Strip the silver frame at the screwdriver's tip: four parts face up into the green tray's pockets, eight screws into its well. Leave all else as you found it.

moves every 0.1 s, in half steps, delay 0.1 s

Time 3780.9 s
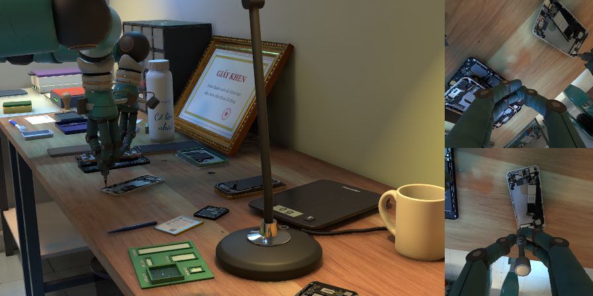C514 R436583551500600500564500423004t500489645i512510646m488511646e447508479 L438584589481595476467471410000t500505645i512497647m488495646e377529624

R500500500
R500496500
R500496500
hold
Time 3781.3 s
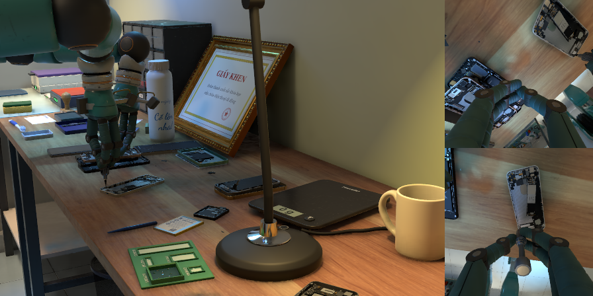C514 R436582551500600500564500423004t500489645i512510646m488511646e447508479 L438584589481595476467471410000t500505645i512497647m488495646e377529624

hold
R500502500
R500504500
R500504500
R500504500
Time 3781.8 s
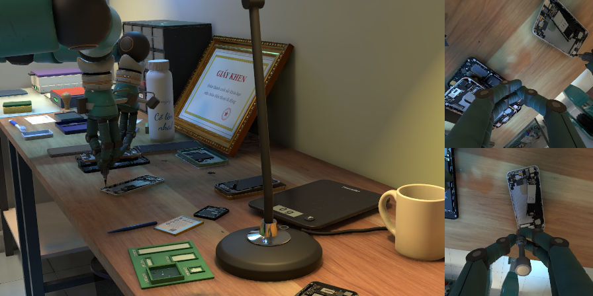C514 R436582551500600500564500423004t500489645i512510646m488511646e447508479 L438584589481595476467471410000t500505645i512497647m488495646e377529624

hold
R500504500
hold
hold
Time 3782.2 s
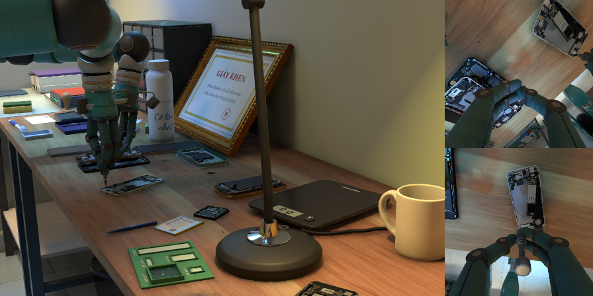C514 R436583552500600500564500423004t500489645i512510646m488511646e447508479 L438584589481595476467471410000t500505645i512497647m488495646e377529624

R498504498500472500500e500498500
R498504498500440500500
R497504496500416500500
R497504496500402500500e500500498
